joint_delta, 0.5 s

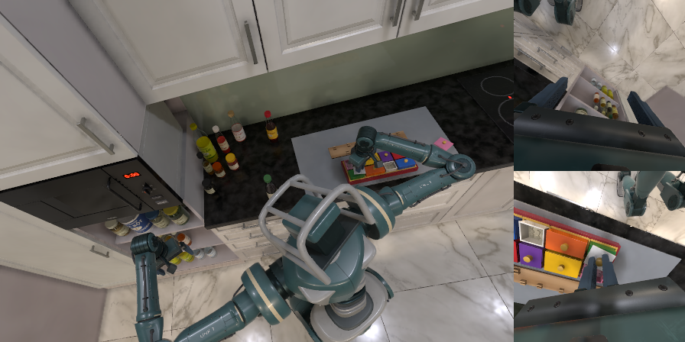R joints 82 107 -63 137 106 -100 27, 237 -389 106, 0 1 -100, -9 100 1, 12. L joints 6 111 13 109 117 -100 22, 336 421 205, 0 0 -100, 0 100 0, 110. Torso joints 271. Base. Camera -152 150 1118, 55 -16 -82, -55 -81 -21

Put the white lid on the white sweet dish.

R518671422375450516112488 L499501501500501500500500 B500500500
